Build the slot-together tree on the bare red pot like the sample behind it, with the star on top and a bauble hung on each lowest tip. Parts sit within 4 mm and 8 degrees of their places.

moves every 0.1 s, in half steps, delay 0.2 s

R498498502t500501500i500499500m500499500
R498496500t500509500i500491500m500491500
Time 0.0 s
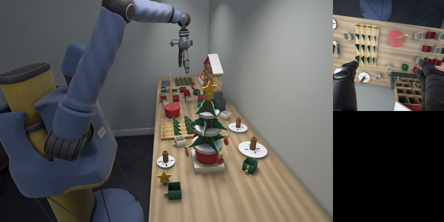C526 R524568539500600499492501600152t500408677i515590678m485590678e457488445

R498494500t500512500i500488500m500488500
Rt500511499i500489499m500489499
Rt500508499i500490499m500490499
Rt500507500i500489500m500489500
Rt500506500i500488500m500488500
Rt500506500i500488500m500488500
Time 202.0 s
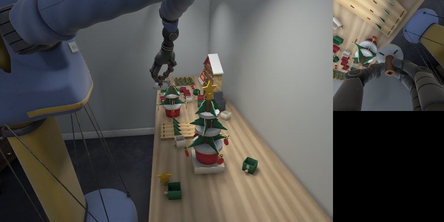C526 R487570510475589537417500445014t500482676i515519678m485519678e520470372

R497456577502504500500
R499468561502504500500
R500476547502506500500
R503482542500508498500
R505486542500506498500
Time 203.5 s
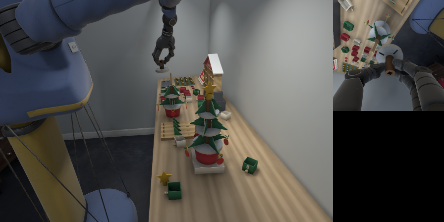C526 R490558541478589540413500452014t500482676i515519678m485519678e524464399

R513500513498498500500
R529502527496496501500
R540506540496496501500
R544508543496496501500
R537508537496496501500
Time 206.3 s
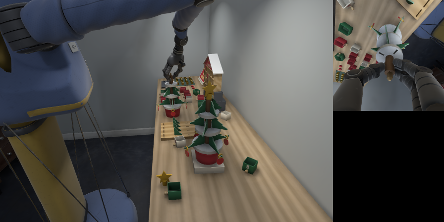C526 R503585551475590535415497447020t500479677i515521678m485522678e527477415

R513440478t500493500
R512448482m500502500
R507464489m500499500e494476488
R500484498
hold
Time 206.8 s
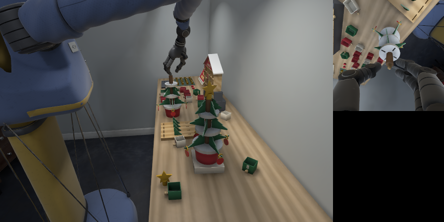C526 R506572546475590535415497447037t500470676i515529678m485530678e526469408

hold
R498498502
hold
hold
hold
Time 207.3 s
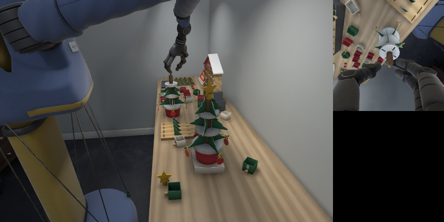C526 R507571546475590535415497447036t500470676i515529678m485528678e526469408

hold
hold
hold
hold
hold
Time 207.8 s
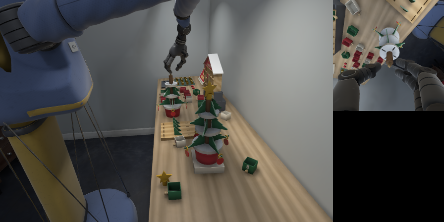C526 R507571546475590535415497447036t500470676i515529678m485528678e526469408

R499486496t500508500i500492500m500491500
R505474489t500511500i500489500m500489500
R507476479500496500500t500501500i500498500m500498499
R507486471500492500500t500508498i500493498m500493498
R506500466500488500500t500501500i500499500m500499500
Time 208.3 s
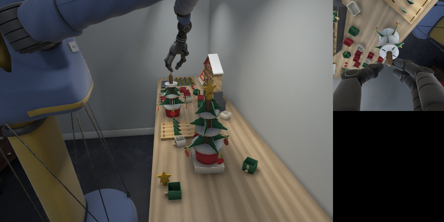C526 R508568543475590535416497446021t500478676i515521678m485520678e525467405

R502514464500484500500t500509497i500493498m500492498
R501534449502478500500t500513495i500489496m500489496
R501552431502472500500t500500501i500500501m500499500
R501560424502468502500t500503500i500497500m500497500e501520461
R499558430502470502500t500494504i500504503m500505503e499514469
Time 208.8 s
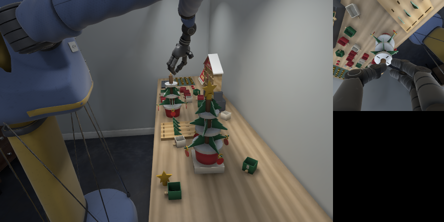C526 R509574530469590531427498432002t500488673i515513675m485512675e525469396

R500548447502476500500t500502500i500498500m500499500
R499538457500480500500t500496502i500503501m500504501
R499546451500478500500m500503501
R498560438502472502500i500502501
R498572426502466502500
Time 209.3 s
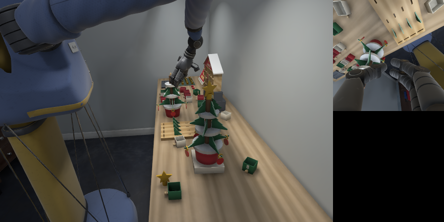C526 R510589513460589524445498417011t500483676i515516678m485516677e525473389

R499578422502464502500e503512497
R496580427502464502500
R494576435500466500500
R493564449500472500500
R492550461500478502500
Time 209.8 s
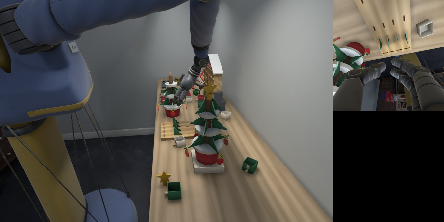C526 R510610493452587512475500403013t500482677i515517678m485517678e526478389

R493546466500480502500
R495550466500480500500e507532514
R492560461500478500500e508548512
R493566459500476500500e507552516
R494556472500482500500e506550512
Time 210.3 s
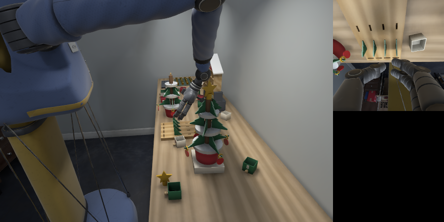C526 R508625482448586503495500400013t500482677i515517678m485517678e527485392

R495540487498492500500e503552503
R497538495e501548506
R498546500
R498544502
R498534502
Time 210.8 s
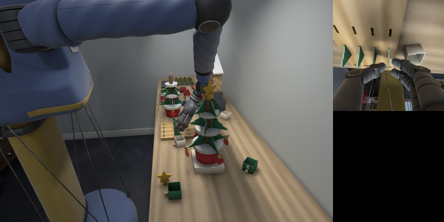C526 R508639477448585498504500400013t500482677i515517678m485517678e528498394

R498518502
hold
hold
hold
hold
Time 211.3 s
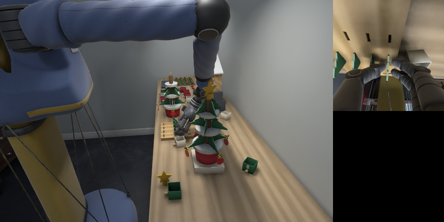C526 R508644477448586498504499400013t500482677i515517678m485517678e528501395

R497500503t500505500i500496500m500495500
R497500505
Rt500505500m500495500
Rt500505500i500495500m500495500
Rt500505500m500495500
Rt500501500i500495500m500495500
Ri500495500m500500499
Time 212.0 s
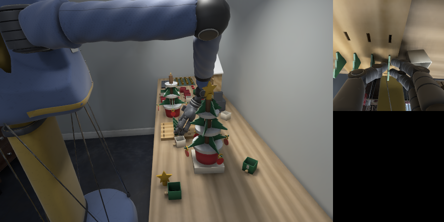C526 R508644477448586497504499400003t500488677i515514678m485512678e528501395

Rt500499499i500498500
R495494503t500510496i500495498m500493497
R495482503t500518492i500490495m500486495
R497466503t500520491i500488494m500484494
R498454502t500515493i500490495m500487495
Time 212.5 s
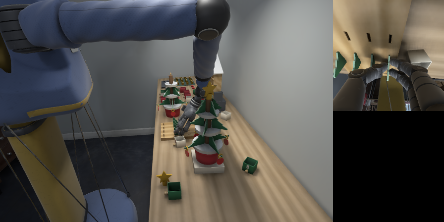C526 R508643478448586498504499400000t500489676i515511678m485510678e528500395

R498444502
R498440502
R500444502
R497452503500500502500
R498446510500508502500
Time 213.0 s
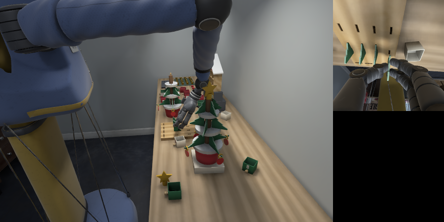C526 R508630478449586498504500400000t500490676i515512677m485510678e527491391

R496436520500518502500i500489496e493474476
R494430536500532502500
R493432550500544500500
R494448546500542500500t500515493m500486494
R494462538500534502500t500517492i500487495m500485494
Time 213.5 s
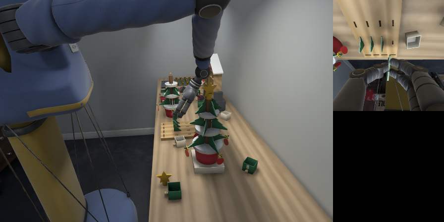C526 R507614484449586507485499401000t500490676i515512678m485510678e525486381

R494460546500540502500t500519491i500485494m500483493
R490452561500550502500t500514494i500489496m500487495
R489438575500560502500t500515493i500489495m500487494
R488430581500562500500t500518491i500487494m500485493e493512476
R488434573500554500500t500520490i500486493m500483492e497500487
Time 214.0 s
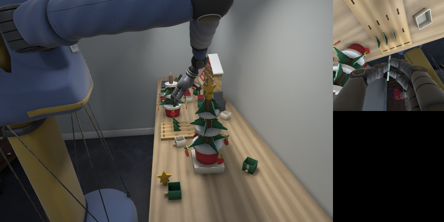C526 R506602498455586526446498416000t500489676i515511678m485510678e524491372

R488448561502542502500t500521490i500485493
R492456552502534502500t500518491i500487494m500485493
R493460548502530500500t500519491i500486494m500484493
R490454561500538500500t500514494i500490496m500487495
R487450575500548502500
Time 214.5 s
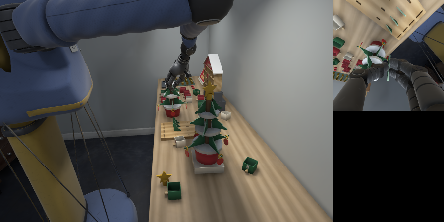C526 R504587516470586542416497446000t500490676i515511677m485510678e524490373

R488458573500546500500t500515493i500489495m500486494e510490537
R489476557502538500500t500518491i500487494m500485493e507494534
R491490547502532500500t500520490i500486493m500483492
R494500538500526500500t500518491i500487494m500484493
R493512531500520500500t500514494i500490496m500487495
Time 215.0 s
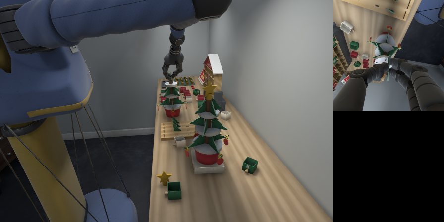C526 R502577533488585551402496482000t500490676i515511678m485510678e526488384

R494520525500514500500
R496526520m500487494
R497528512
R499518506
R497504503
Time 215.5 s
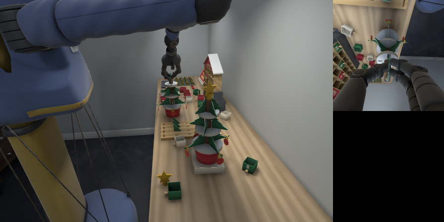C526 R501583540494586551400496496000t500489677i515511678m485510679e528493391

hold
hold
hold
hold
R498500502502498498500
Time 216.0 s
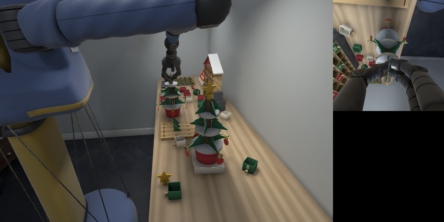C526 R501584541494585552400496495000t500489677i515511678m485509678e528493392

R497502503507496497500
R497504505509494498500
R497506505509494498500
R497508503507496497500
R497510503
R498510502
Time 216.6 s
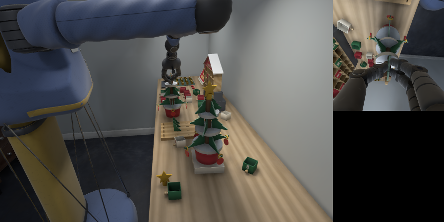C526 R501586542493582556400498491000t500489677i515511678m485509678e527498388

R498508502
R498508502
R496508501
R496506501e500502498
R498502502
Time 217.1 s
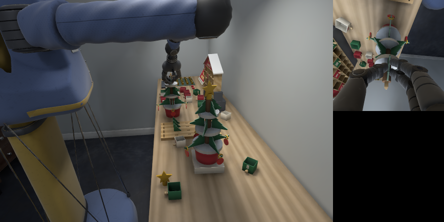C526 R501589542493582557400499491000t500489677i515511678m485509678e527501388

hold
hold
Rt500508496i500494497m500493497
Rt500501500i500499500m500499500
Rt500499500i500501500m500501500
R498496502t500497500i500503500m500502500
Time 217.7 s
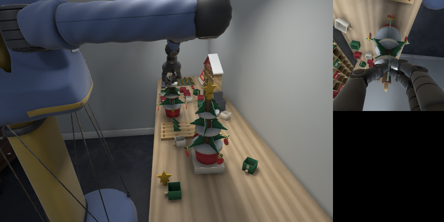C526 R501589542494582557400499491000t500489677i515512678m485510678e527500388

R496480499t500496500i500504500m500503500
R497462495t500494500i500506500m500507500
R497452495i500504500
R497452493i500501500m500504499
R499462485500494500500
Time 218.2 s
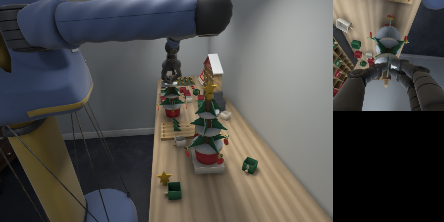C526 R501584541494582557400499491010t500483677i515517678m485515679e527496386

R501474478500486500500
R502488474500482500500e492488472
R502500472498478500500
R503520458498468500500
R505542442498458500500
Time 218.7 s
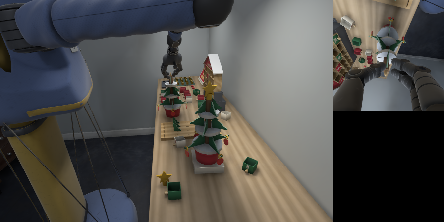C526 R502577535488582556402499480013t500481677i515517678m485517678e526491380

R509552434498452500500
R508556436498452500500
R505550450498460498500
R502540462497468497500
R503546458497464497500e504490511
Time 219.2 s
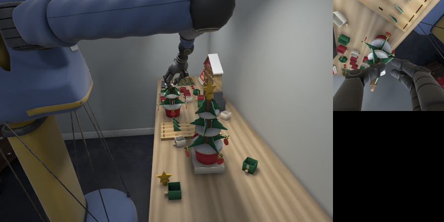C526 R504590519467582546418499443013t500481677i515517678m485518678e524495372

R506558448497456497500
R507574440497446497500
R506584436498440498500
R504580446498444498500
R503566460499452496500
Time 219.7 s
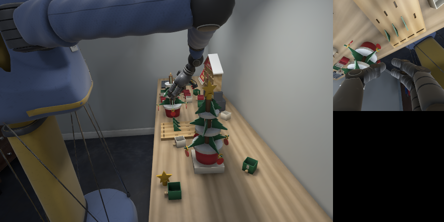C526 R506607504453584528448500415013t500481677i515517678m485518678e526494379

R500550471497462495500
R499542477497470495500e509490553
R499550477499468496500e507494559
R500562473498462498500
R500556480498470498500
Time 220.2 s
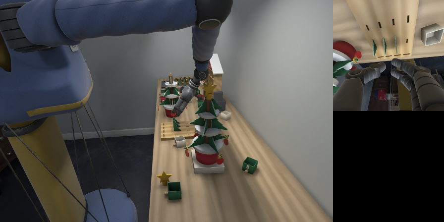C526 R507623493448585509484500401013t500481677i515517678m485518678e528492394

R498544489498482498500
R497542493
R498542500
R498540502
R496534501
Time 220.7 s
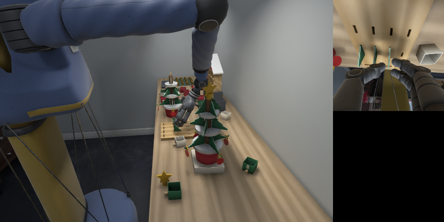C526 R508638489448585498504500400013t500481677i515517678m485518678e529498404

R498520502
hold
hold
hold
hold
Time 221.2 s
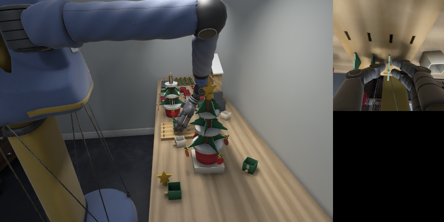C526 R507644489448585498504500400013t500481677i515517678m485518678e529501405

R498500500t500506499i500496500m500496500
R500500500
Rt500506500m500496501
Rt500504500i500496500m500495500
Rt500504500i500496501m500495500
Rt500501500m500494500
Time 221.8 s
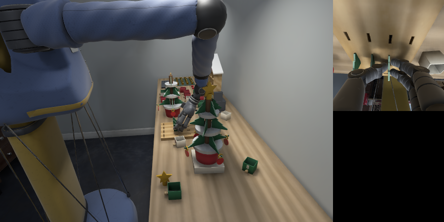C526 R508644488448586498504500400003t500488677i515514678m485513679e529501405

Ri500495501m500499500
Ri500494500m500500499
R496494501i500497499m500497499
R495484503t500509496i500494497m500490497
R495468503t500517492i500490495m500485494
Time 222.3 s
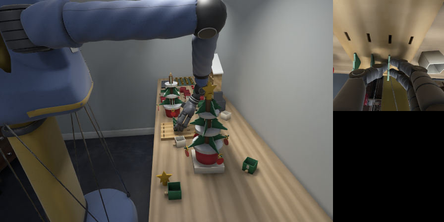C526 R508643488448586498504499400001t500487677i515511679m485512679e529500405

R498454502
R498444500
R498442502i500489495
R499446504m500488495
R498452502
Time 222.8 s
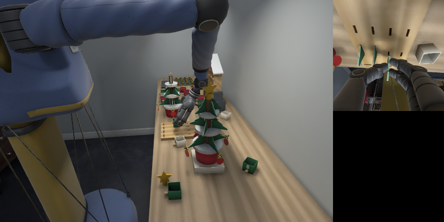C526 R508632488449586498504500400000t500489676i515511678m485509678e529493401

R497446503e497464497
R496440507
R495442513500498502500
R496448518
R495454521i500490496
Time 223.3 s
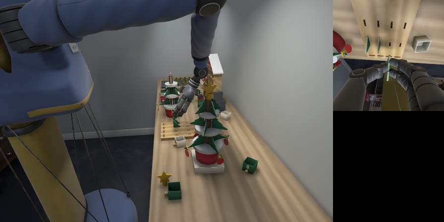C526 R507617490448586498504500400000t500489676i515511678m485509678e528483400

R495460523
R494458527500500500500
R493454529
R493458529
R494462534
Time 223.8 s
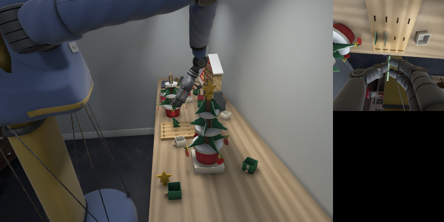C526 R507606496448586498504500400000t500489676i515511678m485509678e527477403

R500458553
R508450576
R510446590498500502500e494474589
R511448597e490474598
R510458584498500500500
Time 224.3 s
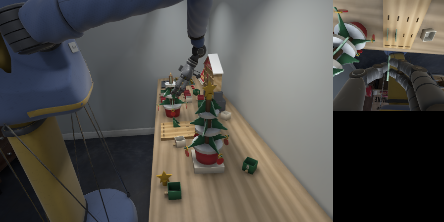C526 R508594512448585497504499400000t500489676i515511678m485509678e526471416

R507468567t500516492i500489495m500487494
R507470559t500515493m500488495
R508468563
R511464580498500500500i500490496
R511460595
